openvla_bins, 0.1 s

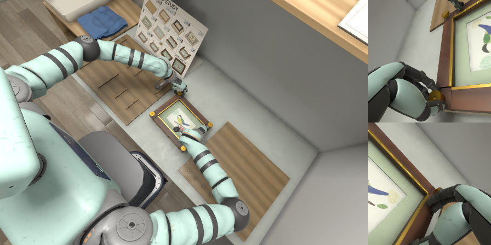R 71 59 865, -8 35 93, 74 -61 29, 60, tips 11 2 104, 20 76 105, 5 73 104. L -26 -159 933, -8 36 93, -99 -17 -2, 13, tips 17 -26 104, 21 -53 106, 3 -50 104. Base. Camera 871, 8 -35 -93

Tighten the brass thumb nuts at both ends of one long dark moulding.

128 128 128 128 128 128 191 128 128 128 128 128 128 128 128 128 128 128 128 128 128 128 0 128 128 128 128 128 128 128 128 128 128 128 128
